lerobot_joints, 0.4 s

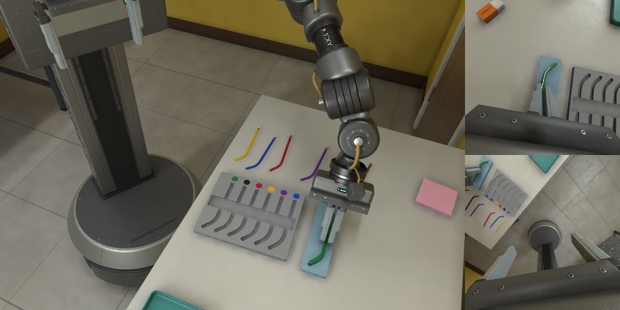R joints 158 1 -138 102 -29 59 -166, 451 -72 1187, 0 0 -100, 0 -100 0, 110. L joints 91 18 -127 50 -28 29 88, 754 200 831, 29 -40 -87, -81 -59 0, 5. Torso joints 686. Camera 1006 -189 1514, -57 37 -73, 54 84 0
{"right_j1.pos": 158.3, "right_j2.pos": 0.8, "right_j3.pos": -138.0, "right_j4.pos": 102.0, "right_j5.pos": -29.5, "right_j6.pos": 58.5, "right_j7.pos": -166.1, "right_grip.pos": 100, "left_j1.pos": 91.3, "left_j2.pos": 18.0, "left_j3.pos": -127.1, "left_j4.pos": 49.7, "left_j5.pos": -28.4, "left_j6.pos": 28.8, "left_j7.pos": 88.5, "left_grip.pos": 5, "t1.pos": 686.4}

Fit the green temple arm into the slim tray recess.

{"right_j1.pos": 158.2, "right_j2.pos": 0.7, "right_j3.pos": -138.1, "right_j4.pos": 101.9, "right_j5.pos": -29.5, "right_j6.pos": 58.5, "right_j7.pos": -166.1, "right_grip.pos": 100, "left_j1.pos": 90.6, "left_j2.pos": 17.7, "left_j3.pos": -127.0, "left_j4.pos": 48.9, "left_j5.pos": -28.1, "left_j6.pos": 28.8, "left_j7.pos": 88.2, "left_grip.pos": 4, "t1.pos": 686.4}
